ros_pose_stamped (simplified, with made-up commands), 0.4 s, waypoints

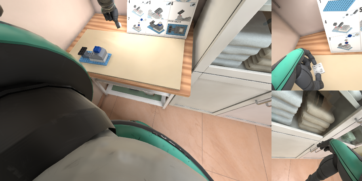R 526 -359 115, -1 0 -100, 99 -17 -1, 96, tips 15 -12 123, 21 106 124, 4 106 125, -13 107 122, -28 104 102. L 525 479 132, 8 -6 -100, -62 -79 0, 16, tips 17 -25 107, 18 -67 108, 6 -45 65, -10 -42 58, -21 -41 52. Base. Camera 111 39 465, 32 30 -90, 56 -82 -8
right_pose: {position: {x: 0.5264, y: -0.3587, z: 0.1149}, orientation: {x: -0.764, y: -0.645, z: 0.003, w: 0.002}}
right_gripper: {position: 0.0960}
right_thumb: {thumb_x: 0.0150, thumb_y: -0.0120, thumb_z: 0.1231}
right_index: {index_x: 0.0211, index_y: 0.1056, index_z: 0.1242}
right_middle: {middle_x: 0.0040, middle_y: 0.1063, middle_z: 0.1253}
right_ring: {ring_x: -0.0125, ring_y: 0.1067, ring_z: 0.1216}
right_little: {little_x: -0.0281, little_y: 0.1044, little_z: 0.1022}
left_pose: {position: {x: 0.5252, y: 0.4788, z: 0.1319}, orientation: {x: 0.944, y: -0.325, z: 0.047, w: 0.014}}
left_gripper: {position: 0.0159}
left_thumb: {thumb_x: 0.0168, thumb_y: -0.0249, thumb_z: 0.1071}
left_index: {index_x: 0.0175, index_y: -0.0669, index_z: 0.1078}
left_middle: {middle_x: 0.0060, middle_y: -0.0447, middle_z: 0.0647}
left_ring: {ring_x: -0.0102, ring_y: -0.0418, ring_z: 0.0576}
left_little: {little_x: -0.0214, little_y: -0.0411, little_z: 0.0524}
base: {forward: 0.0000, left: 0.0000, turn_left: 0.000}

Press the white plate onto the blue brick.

right_pose: {position: {x: 0.5267, y: -0.3586, z: 0.1147}, orientation: {x: -0.764, y: -0.645, z: 0.003, w: 0.001}}
right_thumb: {thumb_x: 0.0149, thumb_y: -0.0120, thumb_z: 0.1231}
left_pose: {position: {x: 0.3907, y: 0.4960, z: 0.1373}, orientation: {x: 0.845, y: -0.504, z: 0.153, w: 0.093}}
left_gripper: {position: 0.0007}
left_thumb: {thumb_x: 0.0171, thumb_y: -0.0273, thumb_z: 0.1055}
left_index: {index_x: 0.0183, index_y: -0.0626, index_z: 0.1063}
left_middle: {middle_x: 0.0060, middle_y: -0.0448, middle_z: 0.0648}
left_ring: {ring_x: -0.0105, ring_y: -0.0421, ring_z: 0.0573}
left_little: {little_x: -0.0205, little_y: -0.0405, little_z: 0.0527}
base: {forward: 0.0000, left: -0.0001, turn_left: 0.000}
